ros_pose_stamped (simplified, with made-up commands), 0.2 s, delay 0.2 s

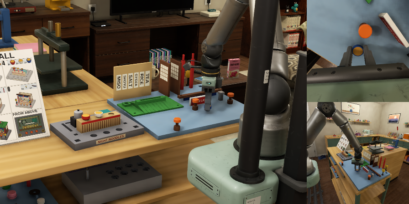R 474 -133 44, 0 0 -100, 75 -66 0, 26. Base. Camera -898 950 701, 80 -49 -35, -51 -86 4
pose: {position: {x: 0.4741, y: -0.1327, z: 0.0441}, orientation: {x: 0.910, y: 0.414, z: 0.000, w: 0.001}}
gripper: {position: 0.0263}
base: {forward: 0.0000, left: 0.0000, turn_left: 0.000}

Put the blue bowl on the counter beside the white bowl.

pose: {position: {x: 0.4626, y: -0.0589, z: 0.0913}, orientation: {x: 0.910, y: 0.414, z: 0.000, w: 0.002}}
gripper: {position: 0.0000}
base: {forward: 0.0000, left: 0.0001, turn_left: 0.000}
